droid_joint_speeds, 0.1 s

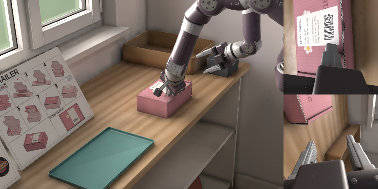R joints -20 24 65 95 24 -64 -88, 478 -124 151, 86 -7 -50, 50 -3 87, 60. L joints -1 49 39 73 -80 -32 -29, 546 59 86, 36 -54 -76, -79 27 -56, 0. Torso joints 761. Base. Camera -131 1570 877, 42 -80 -44, -89 -46 -2

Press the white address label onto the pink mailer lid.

[0.00, 0.00, 0.00, 0.00, 0.00, 0.00, 0.00, 0.36, 0.00, 0.02, 0.01, -0.02, 0.02, 0.00, -0.02, 1.00, -0.001, 0.000, 0.000, 0.00]
